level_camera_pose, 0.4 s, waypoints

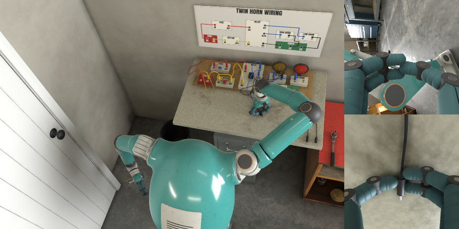R 239 1481 978, 0 100 0, 91 0 41, 8, tips 0 -14 129, 12 10 130, -12 11 130. L -478 1885 702, 40 38 -83, -21 92 32, 0, tips 0 6 129, 12 -3 130, -12 -3 130. Base. Camera 2340, -13 82 56, 99 16 0
R560870494500600500591500541008t500500500i500500500m500500500 L381971425540538417479592532000t500500500i500500500m500500500 B500500500

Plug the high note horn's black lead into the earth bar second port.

R560871494500600499591500540000t500504499i500498499m500497499 L381971426
